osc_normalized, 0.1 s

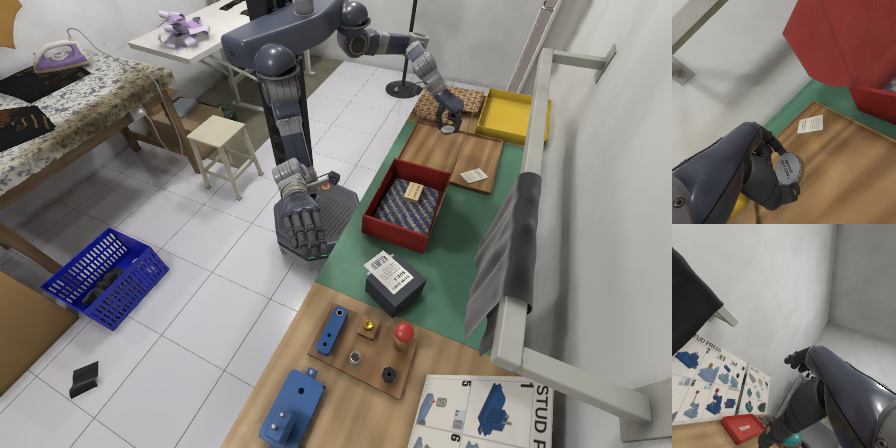R 519 -618 288, 66 -56 -50, 39 -32 87, 96, tips 15 -12 123, 21 106 124, 4 106 125, -13 107 122, -28 104 102. L 528 173 121, 17 0 -99, -98 6 -17, 27, tips 14 -17 124, 15 -73 125, 6 -45 63, -10 -42 56, -22 -41 51. Base. Camera 756 -882 817, -36 51 -78, 83 56 -2

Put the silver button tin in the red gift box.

[0.000, 0.000, 0.000, 0.000, 0.000, 0.000, -1.00, 0.000, 0.000, 0.000, 0.000, 0.000, 0.000, 0.000, 0.000, 0.000, 0.000, 0.000, 0.000, 0.000, 0.000, 0.000, -0.034, -0.144, 0.020, -0.007, -0.013, 0.005, 0.75, 0.000, 0.000, 0.000, 0.000, 0.000, 0.000, 0.000, 0.000, 0.000, 0.000, 0.000, 0.000, 0.000, 0.000, 0.000, 0.000, 0.000, 0.000]
